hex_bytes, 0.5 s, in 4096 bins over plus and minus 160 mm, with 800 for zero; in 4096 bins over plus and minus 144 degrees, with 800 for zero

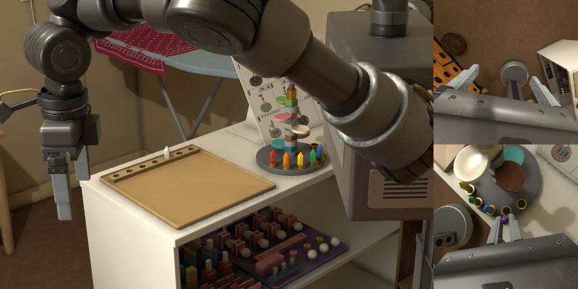R 309 836 1931, -47 88 -5, -10 1 100, 14. L -220 467 908, 0 100 0, 2 0 100, 110. Camera 1688, -1 40 92, 100 3 0

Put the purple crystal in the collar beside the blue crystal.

81D80B8257FF7EB7FFFEF8007FE800800800800000
